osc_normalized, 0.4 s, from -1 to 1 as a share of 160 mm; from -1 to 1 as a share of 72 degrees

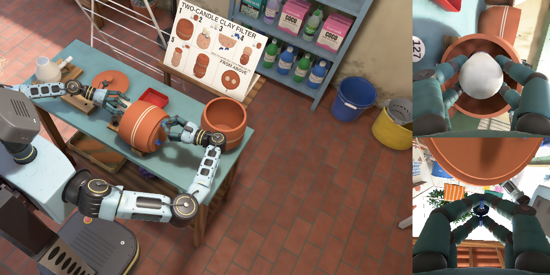R 477 -215 1047, -11 99 -12, -97 -13 -20, 0, tips 18 -6 129, 19 8 130, -19 6 130, -19 -8 130. L 511 33 954, 33 -90 -30, 14 -26 95, 33, tips 19 24 130, 19 -25 131, -19 -25 131, -19 24 130. Base. Camera -137 -693 2194, 48 23 -85, 52 -85 6

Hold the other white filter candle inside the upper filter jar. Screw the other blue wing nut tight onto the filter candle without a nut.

[0.174, -0.105, -0.420, 0.055, -0.063, -0.048, 1.00, 0.000, 0.000, 0.000, 0.000, 0.000, 0.000, 0.000, 0.000, 0.000, 0.000, 0.000, 0.000, 0.000, 0.000, 0.000, 0.000, 0.000, 0.000, 0.68, 0.000, 0.000, 0.000, 0.000, 0.000, 0.000, 0.000, 0.000, 0.000, 0.000, 0.000, 0.000, 0.000, 0.000, 0.000]
